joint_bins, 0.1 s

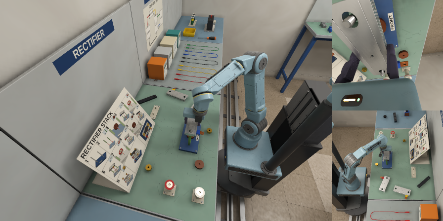R joints 38 18 83 103 -45 90 -66, 402 188 1014, -1 -1 -100, -100 1 1, 55. Torso joints 358. Base. Camera 416 747 1684, 18 -66 -73, -97 -24 -3

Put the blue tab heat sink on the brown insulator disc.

128 128 128 129 128 126 129 162 128 128 128 128
